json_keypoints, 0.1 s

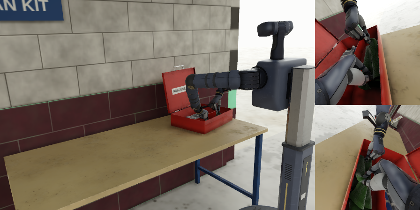R 581 -104 104, -21 1 -98, 2 100 0, 0, tips 16 40 125, 22 55 126, 7 45 63, -10 43 56, -22 42 51. L 562 31 52, -10 -24 -97, -54 83 -15, 0, tips 16 -39 126, 16 -52 126, 7 -45 63, -10 -42 56, -22 -42 51. Base. Camera -775 1375 697, 80 -54 -25, -56 -82 -4
{"right": {"points": [606.6, -104.5, 221.7, 580.9, -113.5, 104.4, 581.3, -93.6, 104.5], "thumb": [15.9, 40.5, 125.0], "index": [22.1, 55.3, 126.4], "middle": [6.5, 44.8, 63.0], "ring": [-10.1, 42.6, 55.7], "little": [-21.9, 41.9, 50.9]}, "left": {"points": [574.2, 60.1, 167.5, 556.9, 39.6, 50.1, 567.7, 23.0, 53.1], "thumb": [16.1, -38.5, 125.7], "index": [16.4, -52.1, 125.8], "middle": [6.7, -44.9, 62.8], "ring": [-9.8, -42.4, 55.8], "little": [-22.1, -41.9, 50.6]}, "base": [0.0, 0.0, 0.000]}

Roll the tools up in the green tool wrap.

{"right": {"points": [612.4, -103.1, 220.6, 589.5, -112.2, 102.7, 590.3, -91.8, 102.7], "thumb": [16.6, 60.1, 117.3], "index": [19.6, 36.3, 118.5], "middle": [6.5, 44.9, 63.0], "ring": [-10.1, 42.7, 55.4], "little": [-21.5, 41.7, 51.2]}, "left": {"points": [574.3, 60.3, 167.2, 556.9, 39.8, 49.8, 567.7, 23.2, 52.8], "thumb": [17.2, -61.0, 117.1], "index": [20.3, -32.7, 117.1], "middle": [6.7, -45.0, 62.8], "ring": [-9.9, -41.8, 56.1], "little": [-21.8, -41.9, 50.5]}}
